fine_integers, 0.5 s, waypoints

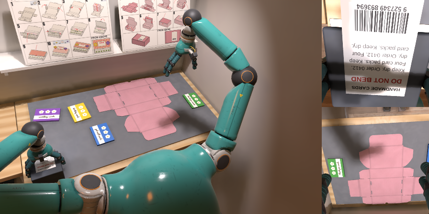R 439 -278 401, 0 0 -100, 0 100 0, 126, tips 0 -75 146, 12 74 147, -12 74 147. L 375 355 69, 0 0 -100, 1 -100 0, 119, tips 0 71 146, 12 -65 149, -12 -65 148. Base. Camera -293 276 1024, 60 -40 -69, -44 -89 13
43923,-27760,40053,10,-31384,1,12610,0,-7488,14559,1151,7362,14674,-1152,7362,14674,37517,35453,6889,-31384,-213,43,11866,0,7064,14555,1151,-6550,14852,-1151,-6474,14761,0,0,0

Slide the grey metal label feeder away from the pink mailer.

43812,-27732,40115,10,-31395,4,12610,0,-7487,14560,1151,7360,14675,-1152,7360,14675,37048,35582,6805,-31381,-256,89,12610,0,7986,14261,1151,-8032,14322,-1151,-7667,14454,-10,2,4
